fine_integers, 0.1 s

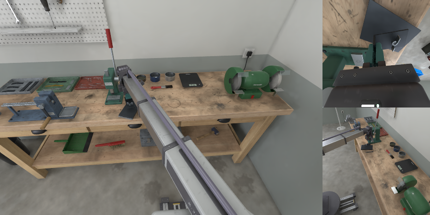R 806 337 86, 0 0 -100, -96 -27 0, 4. Base. Camera 38 165 686, 73 -4 -68, -6 -100 0
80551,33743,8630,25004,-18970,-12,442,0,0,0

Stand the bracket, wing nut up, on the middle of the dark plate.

80565,33744,6639,24991,-18962,-29,5,-8,0,0
